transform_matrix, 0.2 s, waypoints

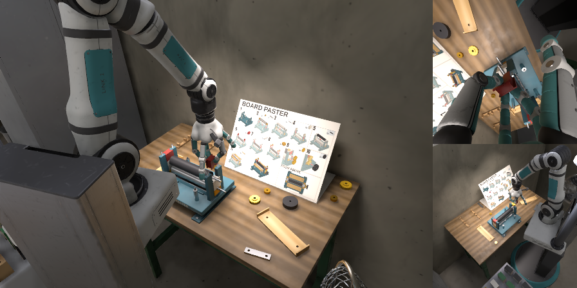R 373 -114 230, 0 -1 -100, 23 97 -1, 19, tips 0 -18 146, 94 -30 143, 10 14 146, -10 14 147, -95 -31 143. Base. Camera -377 -472 841, 76 34 -56, 35 -93 -9
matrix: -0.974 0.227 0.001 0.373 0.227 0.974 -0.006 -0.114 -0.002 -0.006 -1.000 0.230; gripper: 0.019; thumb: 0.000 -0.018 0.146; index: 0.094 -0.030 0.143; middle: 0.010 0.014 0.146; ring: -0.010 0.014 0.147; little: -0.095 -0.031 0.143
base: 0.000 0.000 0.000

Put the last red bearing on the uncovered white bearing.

matrix: -0.953 0.303 -0.004 0.388 0.302 0.953 0.001 -0.106 0.004 0.000 -1.000 0.204; gripper: 0.006; thumb: 0.000 -0.007 0.140; index: 0.089 -0.029 0.145; middle: 0.007 0.005 0.142; ring: -0.006 0.006 0.142; little: -0.090 -0.030 0.145
